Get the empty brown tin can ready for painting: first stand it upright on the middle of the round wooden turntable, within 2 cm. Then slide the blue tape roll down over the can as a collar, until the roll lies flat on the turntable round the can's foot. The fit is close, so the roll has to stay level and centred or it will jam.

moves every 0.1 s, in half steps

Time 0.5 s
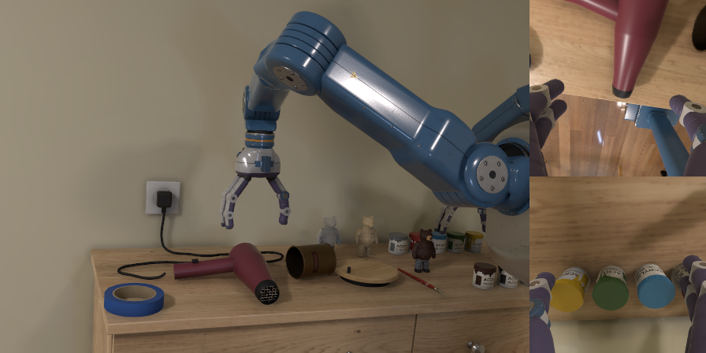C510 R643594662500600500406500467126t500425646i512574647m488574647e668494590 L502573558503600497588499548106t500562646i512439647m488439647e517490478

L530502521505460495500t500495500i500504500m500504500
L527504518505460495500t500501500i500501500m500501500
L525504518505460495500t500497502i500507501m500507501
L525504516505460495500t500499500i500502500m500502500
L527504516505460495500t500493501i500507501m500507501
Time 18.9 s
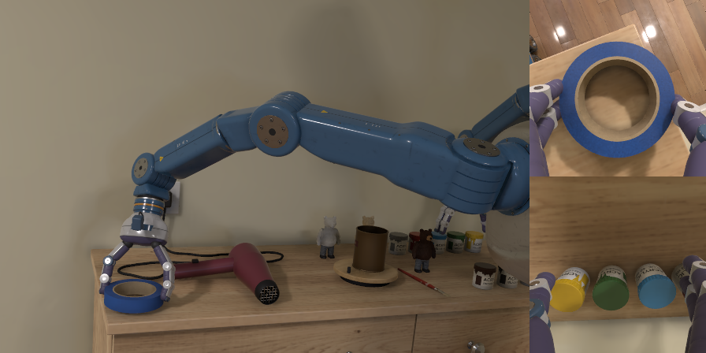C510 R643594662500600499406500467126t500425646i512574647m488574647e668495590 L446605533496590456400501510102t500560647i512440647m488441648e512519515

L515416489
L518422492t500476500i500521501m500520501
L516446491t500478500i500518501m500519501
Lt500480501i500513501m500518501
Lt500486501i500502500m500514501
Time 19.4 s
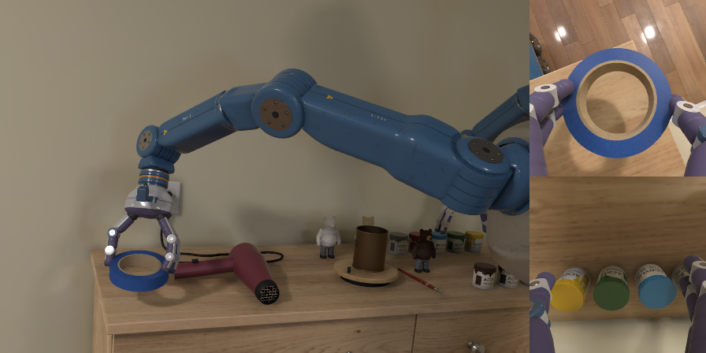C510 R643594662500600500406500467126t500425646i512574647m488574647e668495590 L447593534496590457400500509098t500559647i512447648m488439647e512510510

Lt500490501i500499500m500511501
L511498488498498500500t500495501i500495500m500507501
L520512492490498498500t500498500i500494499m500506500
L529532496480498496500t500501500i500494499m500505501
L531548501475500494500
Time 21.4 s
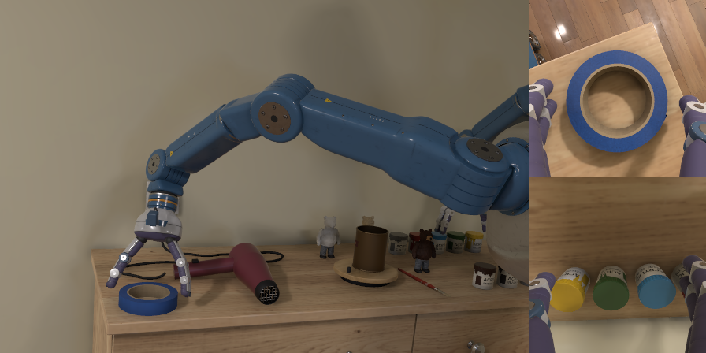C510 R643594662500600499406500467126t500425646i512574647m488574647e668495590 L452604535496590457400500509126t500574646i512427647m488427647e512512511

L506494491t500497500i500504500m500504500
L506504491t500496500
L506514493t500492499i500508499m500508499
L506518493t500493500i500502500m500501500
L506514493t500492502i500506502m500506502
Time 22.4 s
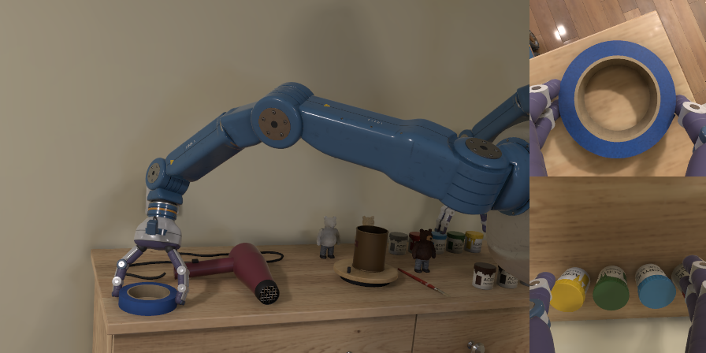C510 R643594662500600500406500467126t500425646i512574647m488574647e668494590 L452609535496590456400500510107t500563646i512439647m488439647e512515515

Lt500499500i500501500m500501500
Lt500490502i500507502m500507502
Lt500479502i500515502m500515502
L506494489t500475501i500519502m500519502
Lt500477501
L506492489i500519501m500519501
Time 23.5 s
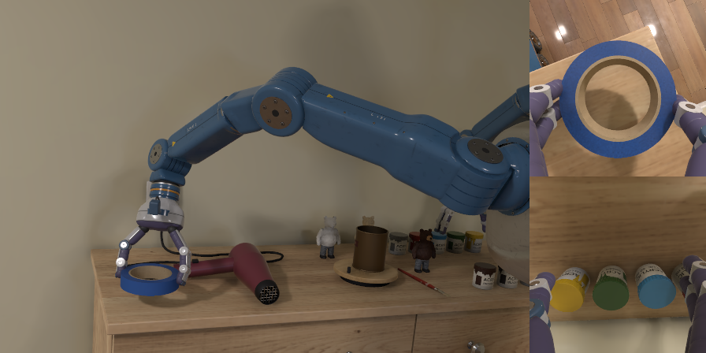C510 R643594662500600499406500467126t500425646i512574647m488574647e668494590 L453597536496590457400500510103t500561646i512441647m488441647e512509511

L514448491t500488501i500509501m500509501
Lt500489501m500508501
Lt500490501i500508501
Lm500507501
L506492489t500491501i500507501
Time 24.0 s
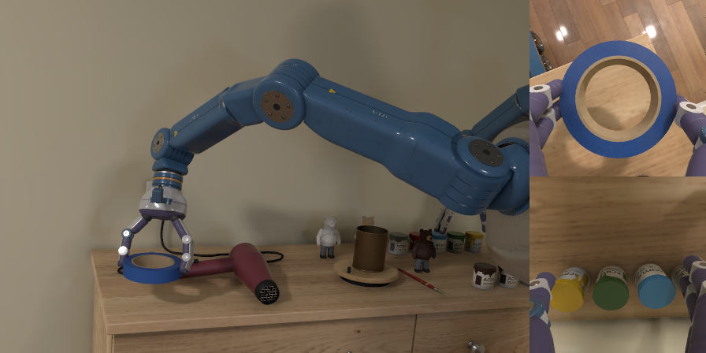C510 R643594662500600499406500467126t500425646i512574647m488574647e668494590 L454594536496590456400500510104t500561646i512440647m488441647e513506509

L518474494500496500500
L530452503500494500500
L546430512500492500500
L561418522498490500500
L576420529498488500500
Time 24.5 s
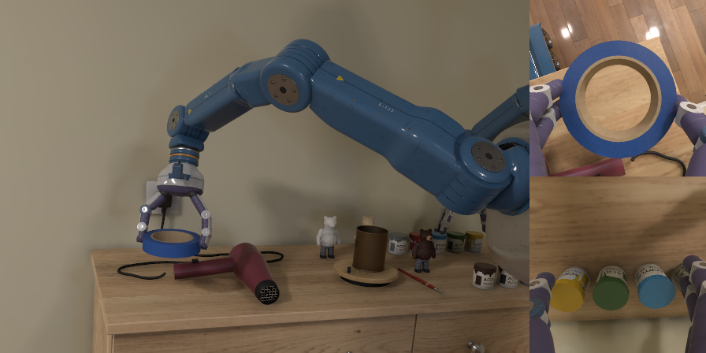C510 R643594662500600500406500467126t500425646i512574647m488574647e668494590 L463580542498590456400500504104t500561646i512440647m488441647e515498506

L586432535500486500500
L593452541500486500500
L598468546500486498500
L603482551500486498500
L603492551500484498500
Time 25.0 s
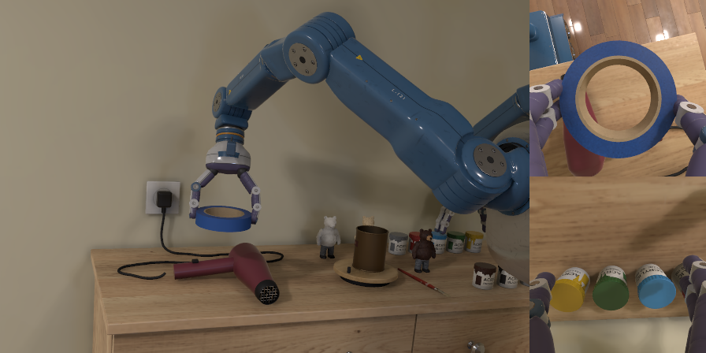C510 R643594662500600500406500467126t500425646i512574647m488574647e668494590 L487571555502590457400499494104t500561646i512440647m488441647e524486510

L601498551500484498500
L603500551500486498500
L603500553500486498500
L607500554500486498500
L605500556502484500500
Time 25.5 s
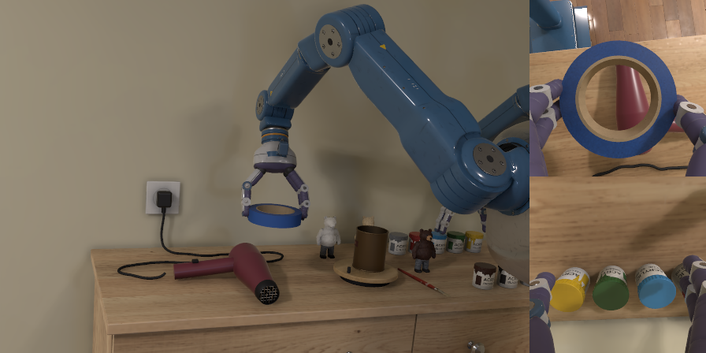C510 R643594662500600500406500467126t500425646i512574647m488574647e668494590 L513571569507590457402499482104t500561646i512440647m488441647e538479524

L605500554502484498500
L605500556502486498500
L605500556502486498500
L605500556502486498500
L606500556502486498500
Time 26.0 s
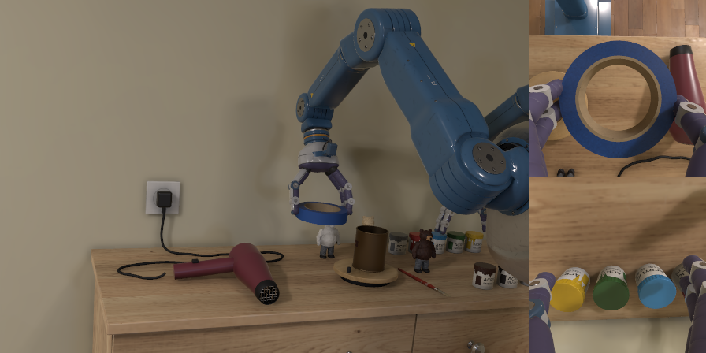C510 R643594662500600500406500467126t500425646i512574647m488574647e668494590 L539571584512590458405499470104t500561646i512440647m488441647e557476536

L606500556502488498500
L606500556500488498500
L606500556501488496500
L603502553503488497500
L581510540503492497500
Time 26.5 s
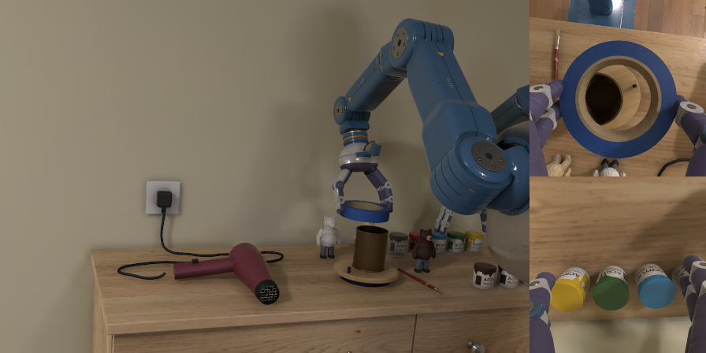C510 R643594662500600500406500467126t500425646i512574647m488574647e668494590 L564571598516590460408499461104t500561646i512440647m488441647e576480547

L552520524502494498500
L526526510
L510524502
L503514497
hold
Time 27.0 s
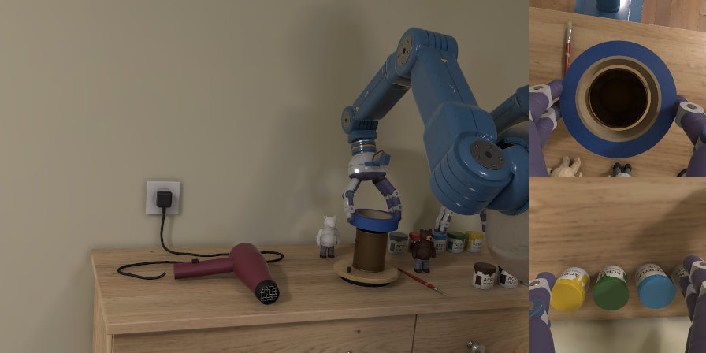C510 R643594662500600500406500467126t500425646i512574647m488574647e668494590 L569577601518590461409500459104t500561646i512440647m488441647e579484550

hold
hold
L501504496500500498500
L500512498501500496500
L500514498
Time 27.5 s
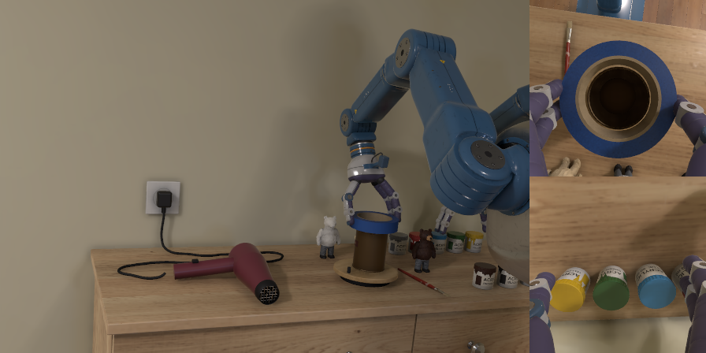C510 R643594662500600500406500467126t500425646i512574647m488574647e668494590 L569578601519590461409501459104t500561646i512440647m488441647e578485551

L500510498
L503510497
L503512495
L503508495
hold
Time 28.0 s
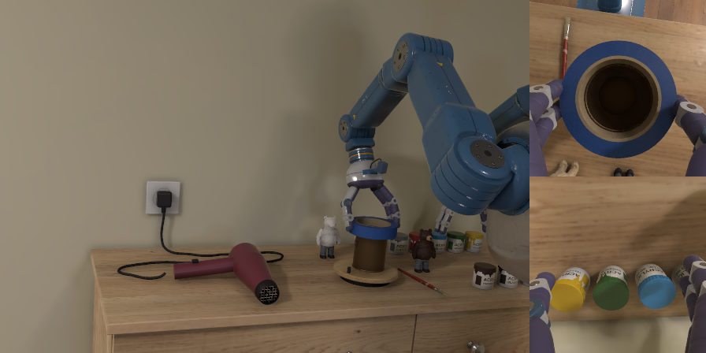C510 R643594662500600500406500467126t500425646i512574647m488574647e668494590 L568581601519590461409501459104t500561646i512440647m488441647e578486552

hold
hold
L503514495
L503532495
L503546497
L503550497
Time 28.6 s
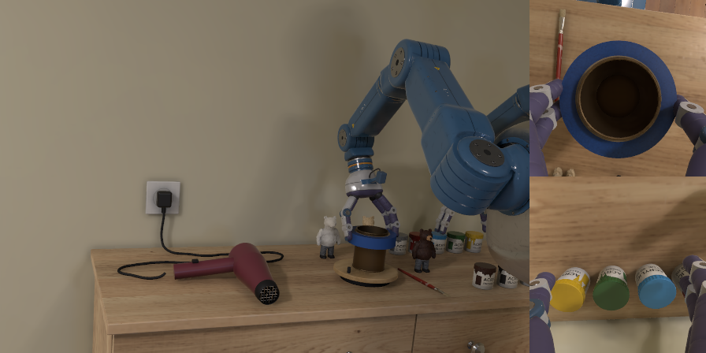C510 R643594662500600500406500467126t500425646i512574647m488574647e668494590 L568589601519590461409501459104t500561646i512440647m488441647e577489554

L503554497
L503552495
L503546495
L501538496
L501528496
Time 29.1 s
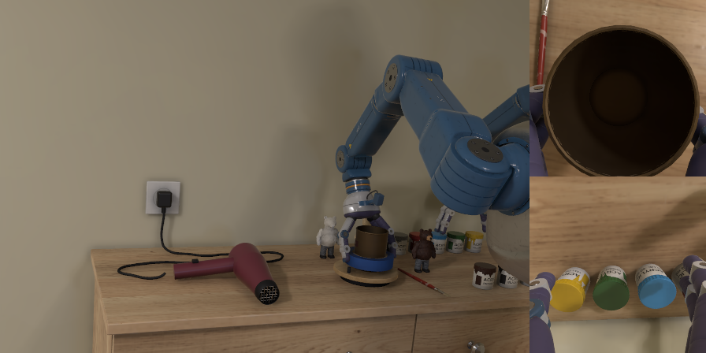C510 R643594662500600500406500467126t500425646i512574647m488574647e668494590 L568601601519590461409501459104t500561646i512440647m488441647e576497557

L503518495500500500500
L503508495
hold
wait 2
Lt500492501i500506501m500505501
L503496495t500497500i500502500m500502500
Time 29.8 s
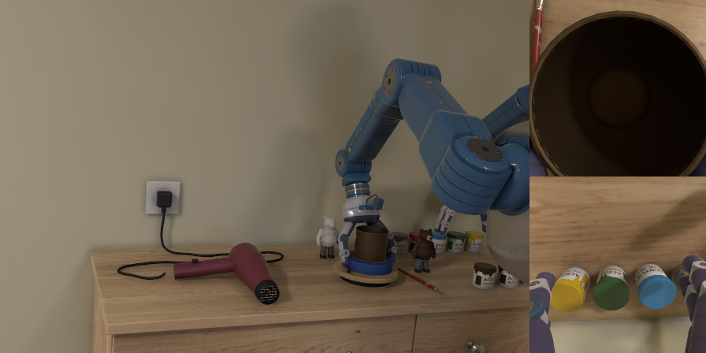C510 R643594662500600500406500467126t500425646i512574647m488574647e668494590 L568603601519590461409501459104t500562646i512440647m488441647e575498558

L503492495t500501500i500499500m500499500
L503484497t500503500i500497500m500497500
L503468497t500505500i500495500m500495500
L503450495t500513500i500490501m500491501
L503428495t500511500i500491500m500491500
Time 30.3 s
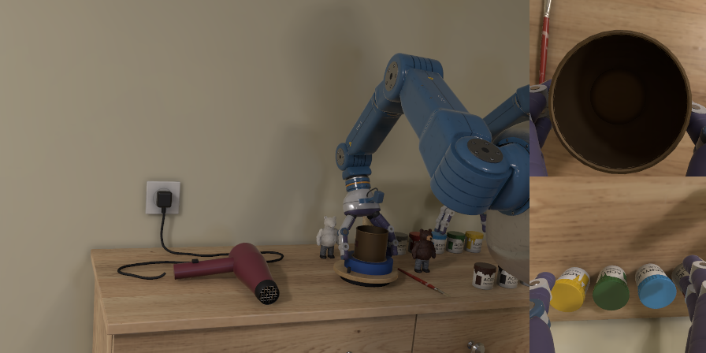C510 R643594662500600499406500467126t500425646i512574647m488574647e668494590 L568597601519590461409501458117t500568646i512434647m488434647e576495557

L503410495t500507500i500492500m500492500
L500400498
L494402499
L472408504
L450424512
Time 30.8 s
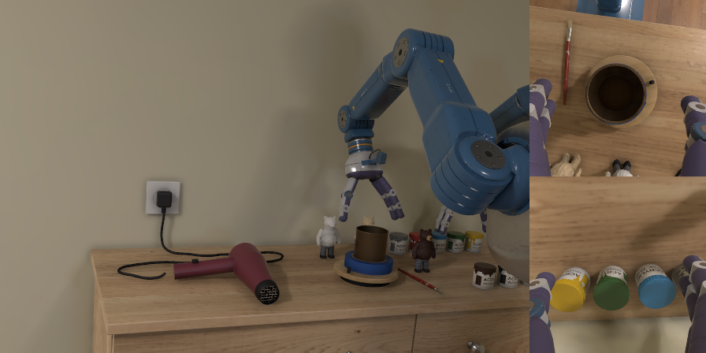C510 R643594662500600500406500467126t500425646i512574647m488574647e668494590 L566574602519590461409501459126t500576645i512426647m488426647e577484550

L433436518
L429450517
L441466510498500500500
L461480500498500500500
L483490494
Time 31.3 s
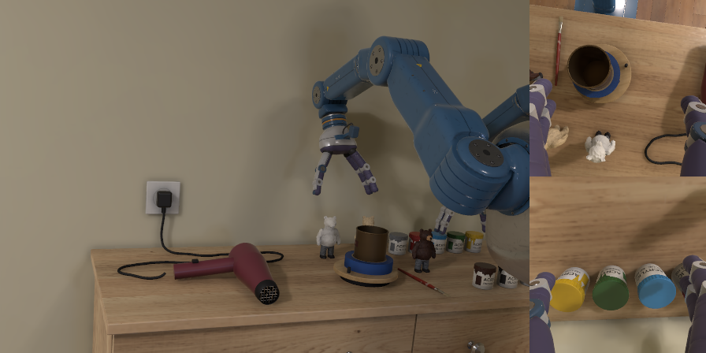C510 R643594662500600500406500467126t500425646i512574647m488574647e668494590 L551562607520590461409502458126t500576645i512426647m488426647e566488550

hold
hold
hold
L505504487
hold
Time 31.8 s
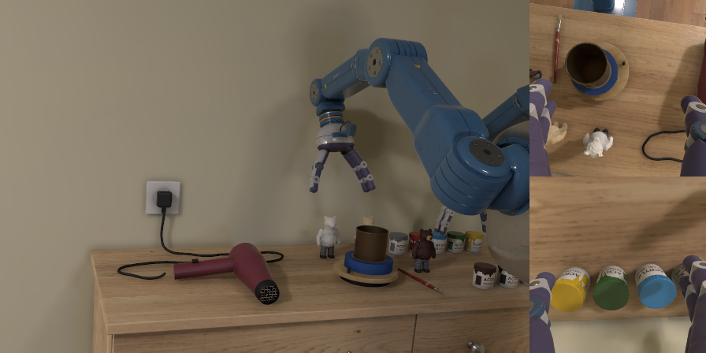C510 R643594662500600500406500467126t500425646i512574647m488574647e668494590 L550562607519590461409502458126t500576645i512426647m488426647e565489551

hold
hold
hold
hold
hold
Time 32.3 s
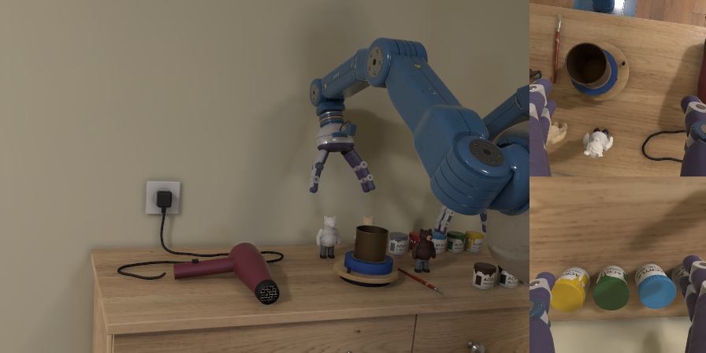C510 R643594662500600500406500467126t500425646i512574647m488574647e668494590 L550562607519590461409502458126t500576645i512426647m488426647e565489551

done
